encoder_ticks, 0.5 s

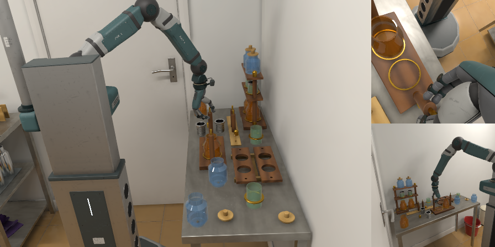R joints 57 53 95 32 -167, 333 -466 159, 20 -56 -80, -28 75 -60, 26, tips 15 25 124, 24 64 126, 7 69 125. Torso joints 781. Base. Camera -1188 -505 847, 90 9 -43, 6 -99 -9
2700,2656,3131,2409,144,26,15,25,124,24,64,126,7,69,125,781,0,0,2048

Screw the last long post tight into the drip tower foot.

2680,2699,3033,2460,833,9,16,41,121,23,58,123,7,59,123,781,0,0,2048
